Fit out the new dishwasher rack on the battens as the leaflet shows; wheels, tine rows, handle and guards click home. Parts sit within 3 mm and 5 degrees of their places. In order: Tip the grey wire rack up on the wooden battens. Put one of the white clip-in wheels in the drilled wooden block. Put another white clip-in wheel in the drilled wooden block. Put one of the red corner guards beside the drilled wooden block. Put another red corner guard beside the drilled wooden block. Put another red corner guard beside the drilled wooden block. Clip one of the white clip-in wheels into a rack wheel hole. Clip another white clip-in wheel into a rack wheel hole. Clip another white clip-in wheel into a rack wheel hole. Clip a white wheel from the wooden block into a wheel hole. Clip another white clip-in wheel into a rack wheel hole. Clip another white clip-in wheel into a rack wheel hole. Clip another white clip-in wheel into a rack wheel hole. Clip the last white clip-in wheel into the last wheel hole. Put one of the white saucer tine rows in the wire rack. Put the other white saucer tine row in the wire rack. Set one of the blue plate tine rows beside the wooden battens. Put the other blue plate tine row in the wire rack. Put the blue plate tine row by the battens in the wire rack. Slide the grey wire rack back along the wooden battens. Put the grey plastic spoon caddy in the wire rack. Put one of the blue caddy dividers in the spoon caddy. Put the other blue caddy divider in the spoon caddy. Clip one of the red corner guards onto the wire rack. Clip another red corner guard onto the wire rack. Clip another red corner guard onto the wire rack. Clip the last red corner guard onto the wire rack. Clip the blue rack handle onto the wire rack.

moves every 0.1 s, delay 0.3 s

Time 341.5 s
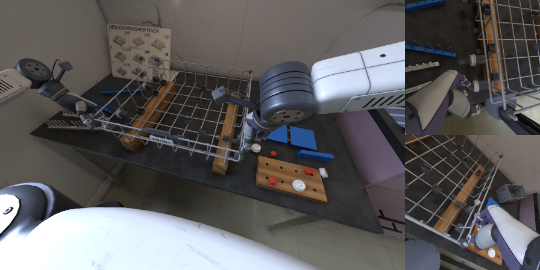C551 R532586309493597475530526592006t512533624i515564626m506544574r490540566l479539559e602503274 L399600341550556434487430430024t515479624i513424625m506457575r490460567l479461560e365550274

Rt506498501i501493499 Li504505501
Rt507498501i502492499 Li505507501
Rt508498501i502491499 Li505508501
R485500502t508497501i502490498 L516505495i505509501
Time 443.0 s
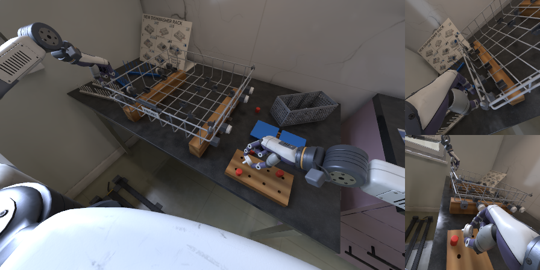C551 R540605308450586504457472586017t515524624i516567625m506545563r490542556l478542551e640560235 L397586391500600500451500413005t515468625i515439626m506456574r490460566l478461560e372551291

R496501506489513506500
R496501505489514506500
R495501505489514507500
R495501505489513507500
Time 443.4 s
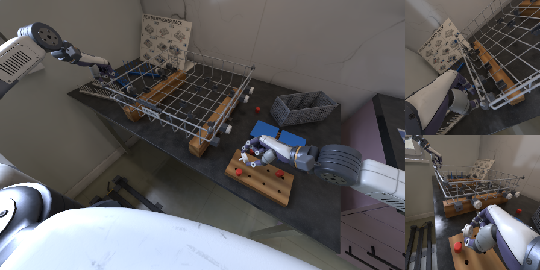C551 R538605310442581499477484596017t515524624i516567625m506545563r490542556l478542551e639564237 L397586391500600500451500413005t515468625i515439626m506456574r490460566l478461560e372551291

R495501505488513506500
R495501505488513506500e496504512
R495502505489513507500
R496502505489513507500
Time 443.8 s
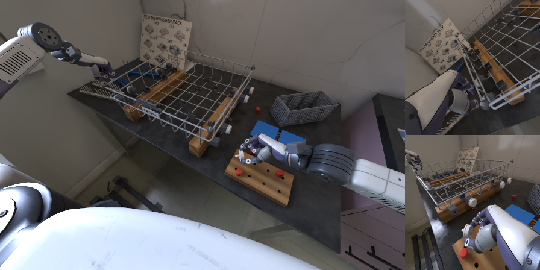C551 R536605312434575499497499600017t515524624i516567625m506545563r490542556l478542551e637568241 L397586391500600500451500413005t515468625i515439626m506456574r490460566l478461560e372551291

R495501505489513506500
R495501505489513506500
R495502505489513507500
R495502504488513507500
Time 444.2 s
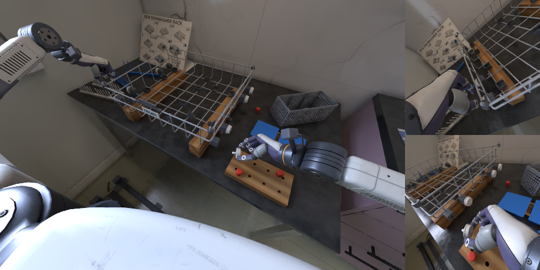C551 R533606315427568500516517597017t515524624i516567625m506545563r490542556l478542551e635571245 L397586391500600500451500413005t515468625i515439626m506456574r490460566l478461560e372551291

R495501504488513506500
R495501505489512506500
R493501505491511506500
R491501506493508504500
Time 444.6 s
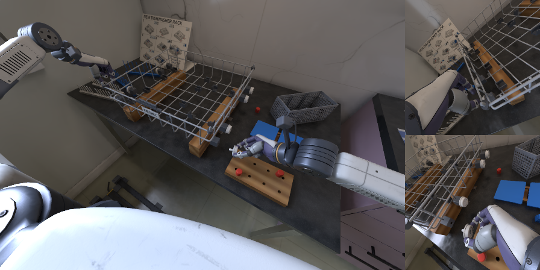C551 R531606317421561504532536588017t515524624i516567625m506545563r490542556l478542551e633574249 L397586391500600500451500413005t515468625i515439626m506456574r490460566l478461560e372551291

R490500506495505502500
R490500506498503501500e493501514
R492500505
R495500502500500500500
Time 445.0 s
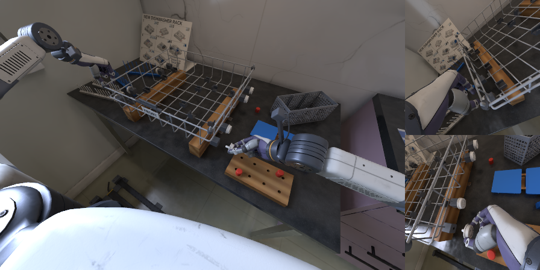C551 R528606319417556508540548578017t515524624i516568625m506545563r490542556l478542551e630577255 L397586391500600500451500413005t515468625i515439626m506456574r490460566l478461560e372551291

hold
hold
hold
hold
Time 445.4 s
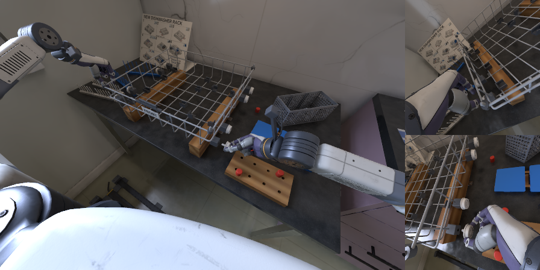C551 R525606321417555509542550576017t515524624i516567625m506545563r490542556l478542551e627578259 L397586391500600500451500413005t515468625i515439626m506456574r490460566l478461560e372551291

hold
R499500501 L501500499
R498500502 L503500499
R497499502499500499500 L504500498
R496499502 L505500498
R494500502499500499500 L504500498
R494500503 L503500498
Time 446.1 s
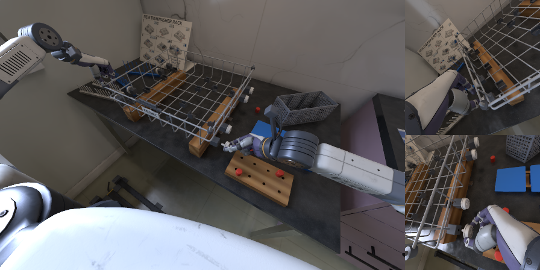C551 R524606321417555509542550576017t515524624i516567625m506545563r490542556l478542551e627578260 L397586390500600500451500413005t515468625i515439626m506456574r490460566l478461560e372551291

R495500503
R494500503
R494500503
R495500503t502515496r500501500
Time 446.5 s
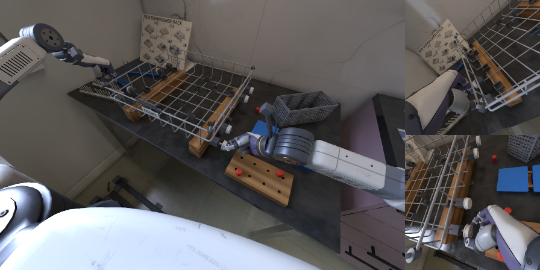C551 R522606322418557508542550575017t515524624i516568625m506545563r490542556l478542551e625578263 L399586389500600500451500413005t515468625i515439626m506456574r490460566l478461560e372551290

R495500503
R496500503
hold
hold
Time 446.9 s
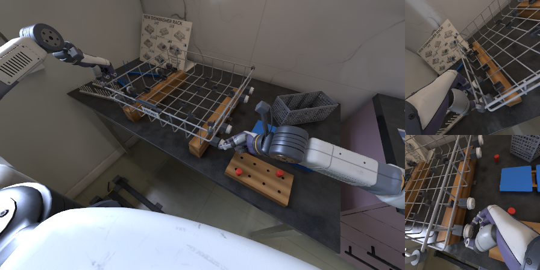C551 R520606323418557508542551575017t515524624i516567625m506545563r490542556l478542551e623579266 L399586389500600500451500413005t515468625i515439626m506456574r490460566l478461560e372551290

hold
R499500500t502508499i501493499
R499499499t501500500i500500501
R499499499t500498500i500502500
Rt500496500i500503500
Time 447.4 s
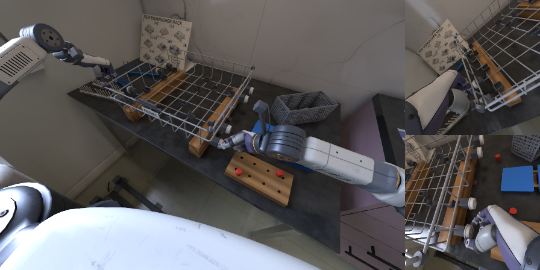C551 R519606324418557508542551575017t514524624i515567625m506545563r490543556l478542551e622579267 L399586389500600500451500413005t515468625i515439626m506456574r490460566l478461560e372551290

Rt500494500i500506499m500499503r500499502l500499501 L500500500
Rt500496500i500507499m500500506r500500504l501498505
Ri500504500m500500506r500499503l500499504
Rm500500506r500498506l501498504
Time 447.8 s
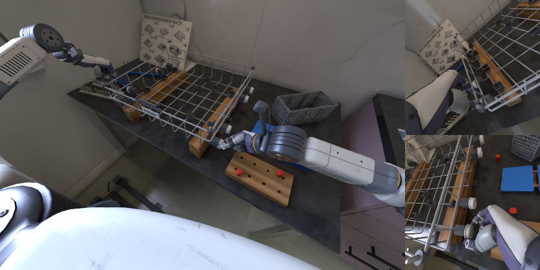C551 R519606324418557508542550575022t515521624i515571626m506545563r490543556l478542551e622579267 L399586389500600500451500413005t515468625i515439626m506456574r490460566l478461560e372551290

R502500498m500499505r500498505l500499504
R505500497m500499504r500499505l501500504
R507499495r500500502
R506498493r500500502
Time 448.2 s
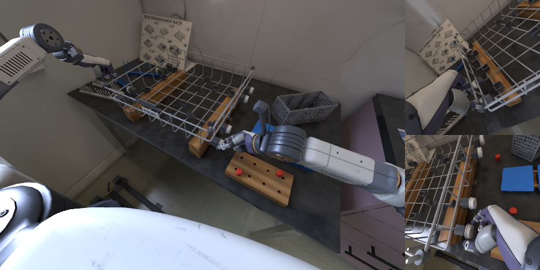C551 R519606323418557508542550575027t514518624i515576625m506544571r490541562l478539556e622579267 L399586389500600500451500413005t515468625i515439626m506456574r490460566l478461560e372551290

R501495490l500500501
R497493489i500499500
R495494491t501510499i501490499r500500499l500500499
R495496494t501502500i500497500r500500499l501500500
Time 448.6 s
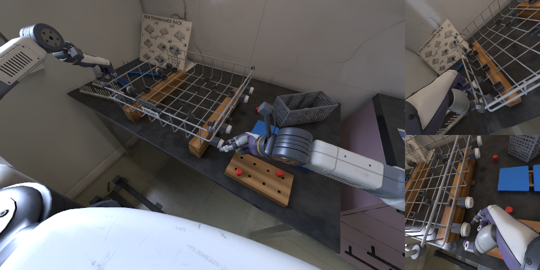C551 R521605321418557508542550575027t514518624i515576626m506543574r490540565l479539559e624579264 L399586389500600500451500413005t515468625i515439626m506456574r490460566l478461560e372551290

R496497498t501513498i501487497m500500499r500500499l500500499
R496499501t500497500i499503500m500500501r500500501l500500501 L501500500
R494500502 L503500499
R492499502i499508501 L505500497
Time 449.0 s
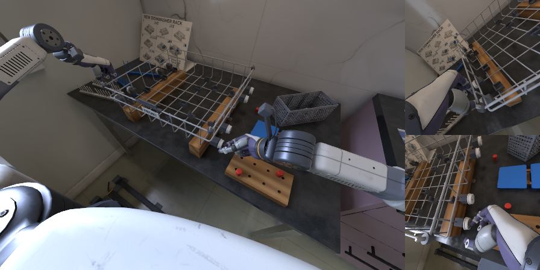C551 R519603317418557508542550575019t515523624i516570625m506543574r490540565l479539559e624578265 L399586389500600500451500413005t515468625i515439626m506456574r490460566l478461560e372551290

R490498503t500497501i500507502e494498510 L507501496
R487498503i501506502 L511501495
R485498503i501505502 L513501493t504502500i500501499
R482498504 L516501493t505503501
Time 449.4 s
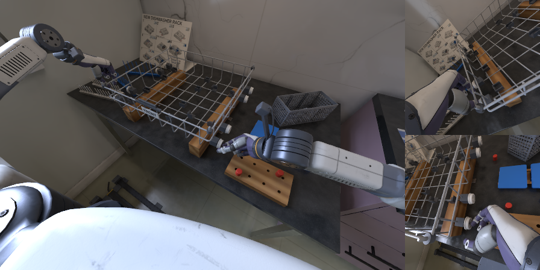C551 R518603318418557508543551575020t515521624i514571624m506543574r490540566l478539560e623578266 L399586389499600501452500412005t513467624i515438626m506456574r490460566l478461560e371551290

R480498505i502504501 L518501493t507504501i501503499
R480499505 L520501493t508505501
R481500506i503500501 Lt509506502i501504500
Ri504498502 Lt510508502i501505499
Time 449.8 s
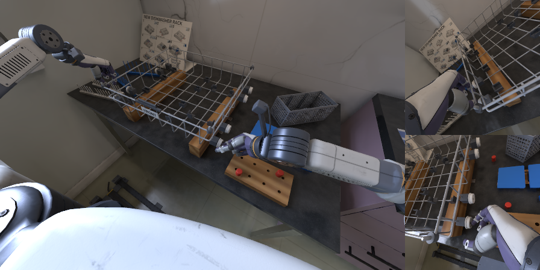C551 R517602318420559510546550573024t515520625i514575625m506543574r490540566l478539560e621577269 L399586388500600501454501411003t510464623i515437626m506456574r490460566l478461560e371551289

R481501505i504496502 Lt511509503
Ri504495502 Lt512510503i501507499
Ri505493501 Lt513511503i501506499
R483501504i505491501 L517504494t515511502i502507498
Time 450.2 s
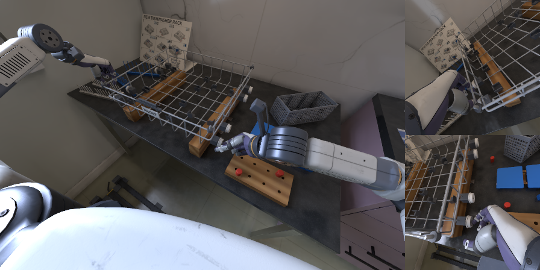C551 R517602318421561511549550572026t515520625i513579625m506543574r490540566l478539560e620577271 L399585388500600501455501411002t510463623i515435626m506456574r490460566l478461560e371551289

R487502503i506489501 L514504496t516510502
R493502501i506488501 L509503499t516510501i501507498
R499503498i506488500 L502501501t516509501i501504499
R504504497i506488499 L497501503i500502500
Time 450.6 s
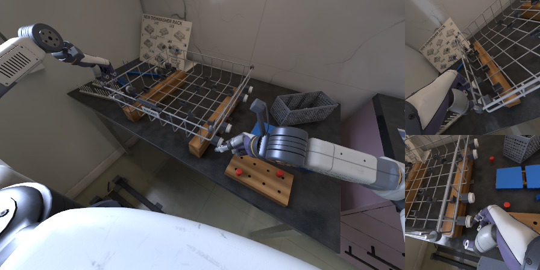C551 R517602318422561512549550572026t515520625i513580626m506543574r490540566l478539560e620577271 L400586388500600500455500411004t511466624i515438625m506456574r490460566l478461560e371551289

R506502496i504488499 L494501503501501501500i500499501
R505501497i502492499 L494500502t505501500i499497501
R503501499i498502500 L497500501t502499500i499496501
Ri497507500 Lt493496500i499496501
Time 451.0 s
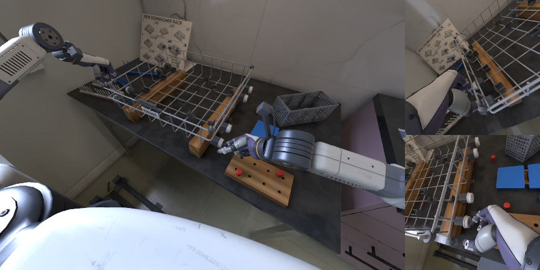C551 R519603317419558509544550574021t515520625i518569626m506543574r490540566l478539560e623578266 L398586390500600500451500413009t524474625i516444624m506456574r490460566l478461560e372551290

Ri497507500 Lt490494500
Ri498504500 Lt490495499
Lt494496499
hold
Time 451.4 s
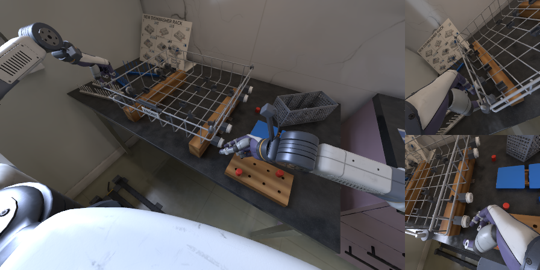C551 R520603317418557508543550575021t515520625i517569626m506543575r490540566l478539560e625578263 L397586390500600500451500413010t526473625i516440625m506456574r490460566l478461560e372551291

hold
R501501502t500498500i500503500
R502503505
R504505509t500498500
R504506511
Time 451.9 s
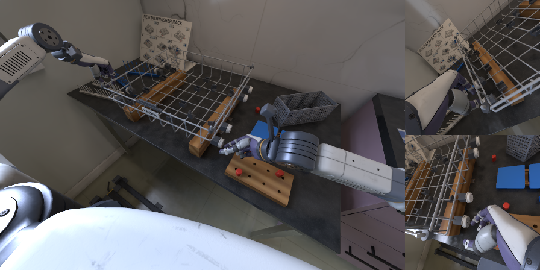C551 R520603317418557508542550575023t515520625i515573626m506543575r490540566l478539560e625578263 L397586390500600500451500413005t515468624i515439626m506456574r490460566l478461560e372551291

R503506512e500498502
R501506511
R498503509
R494501506
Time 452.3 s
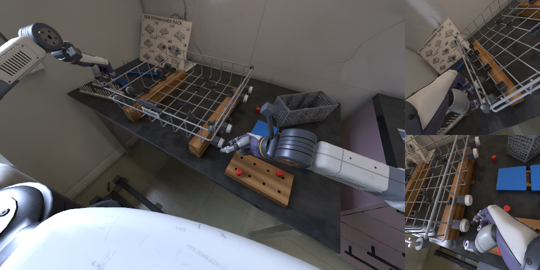C551 R522605320418557508542551575026t515518625i515576626m506543575r490540566l478539560e625578263 L397586390500600500451500413005t515468624i515439626m506456574r490460566l478461560e372551291

R494500504
R495500503
hold
hold
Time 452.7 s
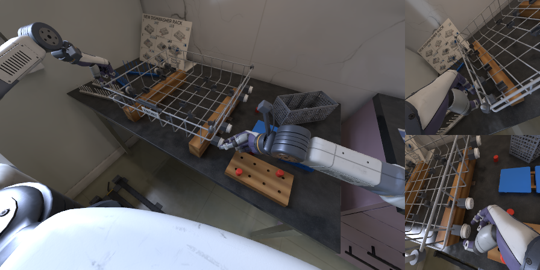C551 R521606324418556508542551575026t515518625i515576626m506543575r490540566l478539560e624578265 L397586390500600500451500413005t515468624i515439626m506456574r490460566l478461560e372551291

hold
Rt500506500i500494500
hold
Rt500506500i500494500
Rt500500499i500494500
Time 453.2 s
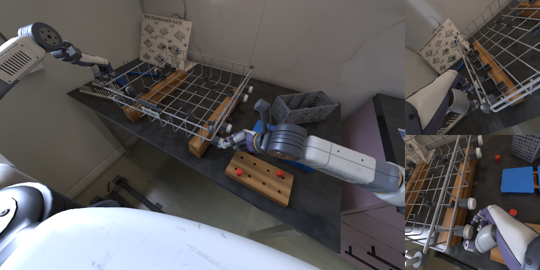C551 R520606325418557508542550575026t515518625i515576626m506543575r490540566l478539560e623578267 L397586390500600500451500413005t515468624i515439626m506456574r490460566l478461560e372551291

Ri500494500
Rt500501499i500498499
Rt500509499i500493498m500500499r500500499l500500499
Rt501516497i501487496m500500497r500500497l501500497
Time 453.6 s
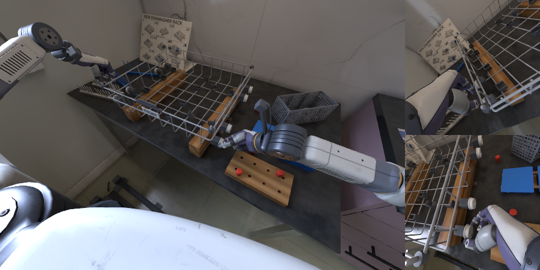C551 R520606325418557508542550575019t515523625i516570626m506543575r490540566l478539560e623578267 L397586390500600500451500413005t515468624i515439626m506456574r490460566l478461560e372551291

Rt501520496i502483495
Rt502518496m500500497r500500497l501501497
Rm500500497r500500497l501500498
Rm500500497r500500497l500500498
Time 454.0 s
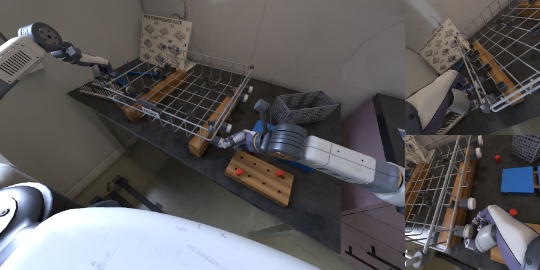C551 R520606325418557508542550575016t515524624i515567625m506543573r490540564l479539558e623578267 L397586390500600500451500413005t515468624i515439626m506456574r490460566l478461560e372551291

R501501500m500500497r500500497l500500498
R502501499
R503500498m500500497r500501497l500501498
R504500498
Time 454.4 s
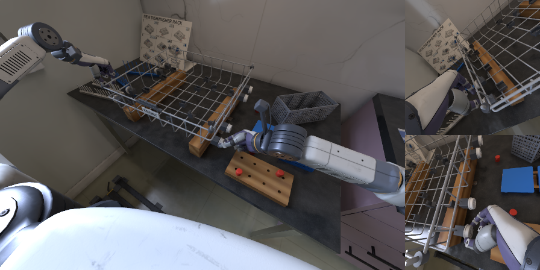C551 R520606325418557508542550575016t515524624i515567625m507543569r490540561l479540555e623578267 L397586390500600500451500413005t515468624i515439626m506456574r490460566l478461560e372551291

R504500498m500500497r500501498l500501498
hold
Rt500518496m500501498r500501498l500501498
hold
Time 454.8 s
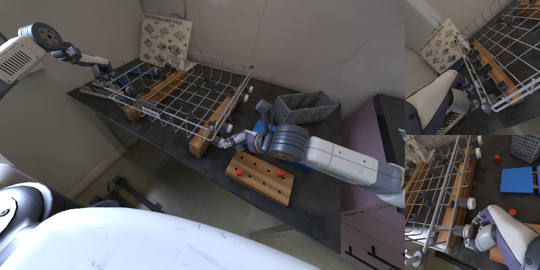C551 R520606324418557508542550575016t516524624i515567625m507543566r490541558l479541553e623578266 L397586390500600500451500413005t515468624i515439626m506456574r490460566l478461560e372551291

hold
Rt500509498i501491498 L500495500
Rt500499500i500499500m500499501r500500501l500500501 L499491501
Rt500498500i500502500 L498486501
Rt500496500i500504500 L497484501
Rt500494500i500508500m500500502r500499502l501499502 L497485501
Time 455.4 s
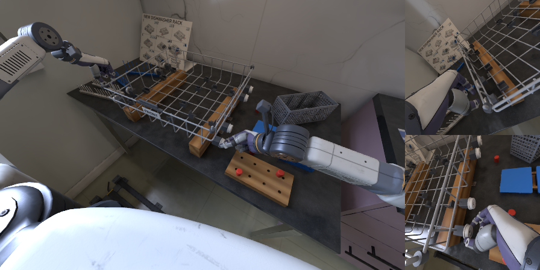C551 R521606324418556508542550575017t515524624i515567625m507544564r490542556l478542551e624578265 L397585390500600500451500413005t515468624i515439626m506456574r490460566l478461560e372551291

R499499499m500500506r500499504l500499503 L498489502
R501499499t500498500i500504500m500500506l501498505 L499495501
R503499498m500500506l500499503
R508498495m500500504r499501504l500500503
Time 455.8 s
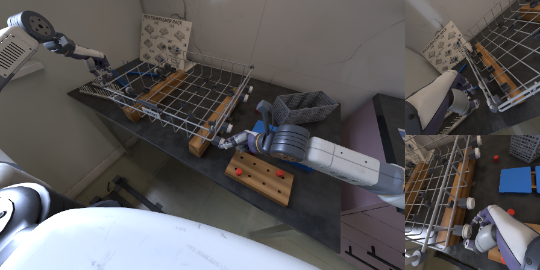C551 R521606324418557508542550575023t515520625i515572626m507543565r490541557l478542552e624578265 L396579391500600500452500413005t515468624i515439626m506456574r490460566l478461560e373550293

R513496492l500500502
R516492491m500500502
R517489491r500500502l500500501
R513489493l500500501
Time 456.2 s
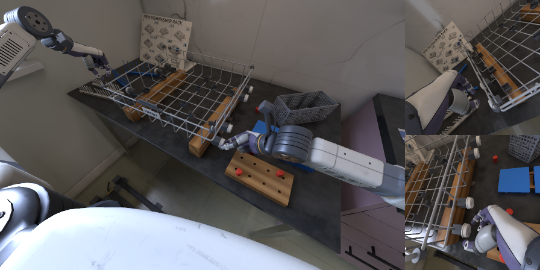C551 R523605323418557508542551575027t516518625i515576626m507543572r490541562l478540556e625578263 L396578391500600500451500413005t515468624i515439626m506456574r490460566l478461560e373550293

R509491495r500499501
R505495497r500499501
Rl501499501
hold
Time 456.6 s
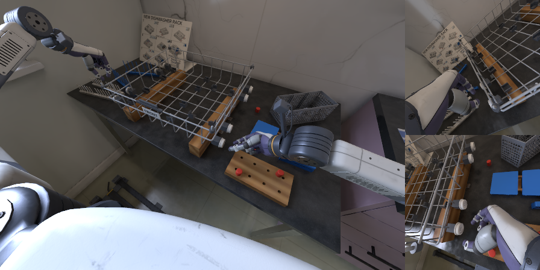C551 R529601319418557508542550575027t516518625i515576626m507543574r490541565l478540558e630574257 L396578391500600500451500413005t515468624i515439626m506456574r490460566l478461560e373550293

hold
Lt500501501i500497501m500500501
Lt500510502i500486502m499500511r500501505l501500501
Lt499526502i502472502m498489532r500499525l502503513
Lt500537499i501464498m497459546r497473550l499491537
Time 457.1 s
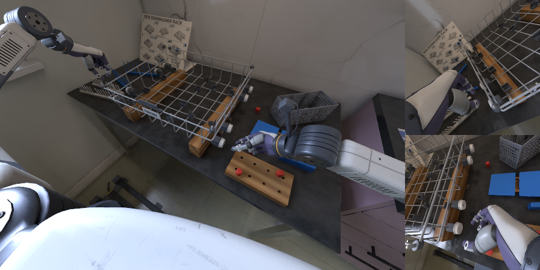C551 R530600318418557508542550575027t516518625i515576626m507543574r490540566l479539560e631573255 L396578391500600500451500413005t515468624i515439626m506456574r490460566l478461560e373550293

Lt500534496i505470496m498446538r498446549l495458546
Lt501521496m500453517r498437527l491439529
Lm501473503r501463506l494449506
Lm500488499r500483498l499474494
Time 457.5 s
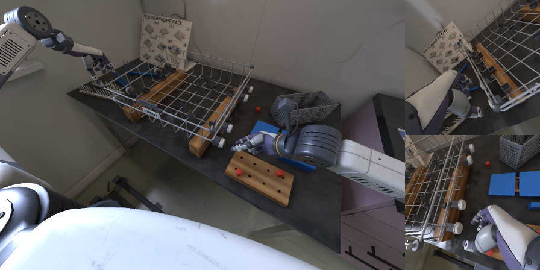C551 R530600318418557508542550575027t516518625i515576626m507543574r490540566l479539560e631573255 L396578391500600500451500413063t515498626i517406627m504433617r488449607l479460588e373550293

Lt500501500i501499500r500492499l501490496
hold
R500499500 L500499500t500489502i500508502m500506500r500506500l500509504
R500493500 L500496501500499500500t500483501i500517501m500512500r500511500l500507503
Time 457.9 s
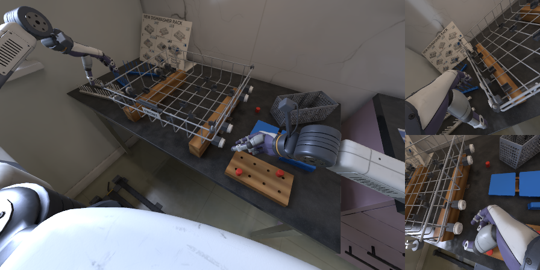C551 R530600318418557508542550575027t516518625i515576626m507543574r490540566l479539560e631573255 L396578391500600500451500413096t515512623i521395624m504395625r488398622l472401604e373550293

R500485500 L499491501t500485501i500515501m500512500r500511500l500507503
R500472500e502482506 L499487501500499500500t500489500i500511500m500512500r500511500l500511502
R500461500 L498485502500499500500t500487500i500512500m500512500r500511500l500519502
R500453500 L498486502500499500500t500487500i500511500m500512500r500511500
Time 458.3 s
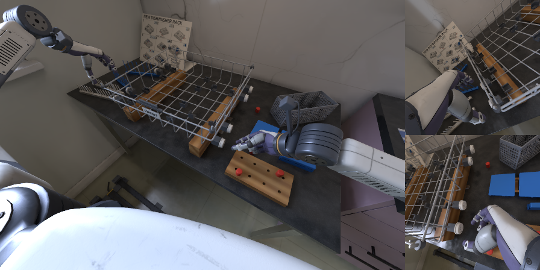C551 R530598318418557508542551575027t516518625i515576626m507543574r490540566l479539560e631573255 L396577391500600500452500412079t515499625i521407626m504403625r488403622l473405607e373550293

R499451501 L499489501500499500500t500489500i500511500m500512500r500511500l500511500
R500452501 L500494501t500491500i500510500m500512500r500512500
R500456500 Lt500493500i500505500m500511500r500512500
R500467500 Lt500498500i500505500m500505500r500505500
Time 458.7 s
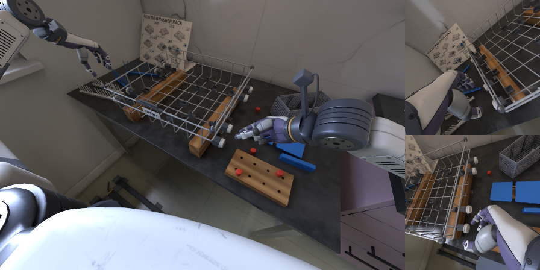C551 R530584318418557508542550575027t515518625i515576626m507543574r490540566l479539560e631564259 L395571392500600500453500412054t515486625i521420626m504416625r488415622l473423609e374549295

R500479500 Lt500501500i500502500m501500500r500504500
R500490500 Lt500491498i500507499m500502499
Lt500499500i500501500m500501500
Lt500490498i500505499m500503500
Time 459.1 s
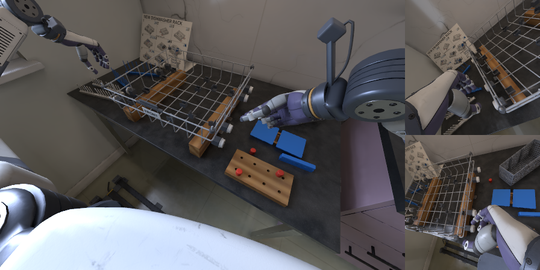C551 R530564318418557508543550575027t516518625i515576626m507543574r490540566l479539560e630555263 L395570392500600500454500411034t515478625i521429626m504429625r488428622l472427609e375549296

Lt500503500i500497500m500501500
hold
Lt500505501 B502507500
B505520500
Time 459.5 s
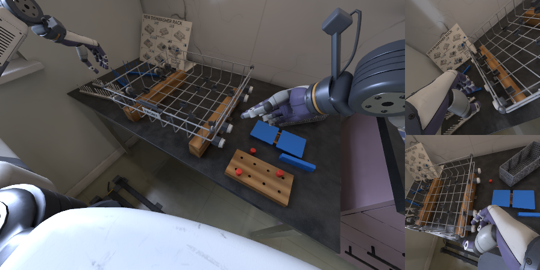C551 R530563318418557508542550575027t516518625i515576626m507543574r490540566l479539560e630554264 L395570392500600500454500411027t515474624i521433625m504430625r488430622l472427609e375549296

B509533500
R495500502500500499500 B512544500
B514553499
B516558499
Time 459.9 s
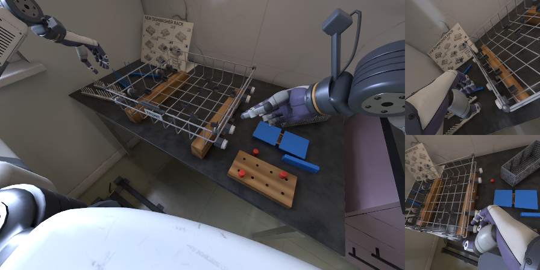C551 R530563319418556508542550575027t515518625i515576626m507543574r490540566l479539560e630554264 L395569392499600501454500411031t515476624i521430625m504430625r488430622l472427609e375549295

B516557500
B514554500
B512548499
B511538499
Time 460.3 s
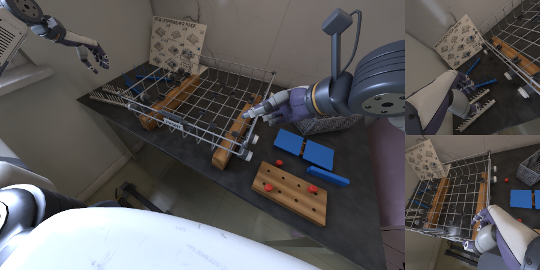C551 R530563318418557509543550575027t516518625i515576626m507543574r490540566l479539560e630554264 L395570392500600500454500411031t515476624i521430625m504430625r488430622l472427609e375549296

B507525500
B503512500
hold
hold
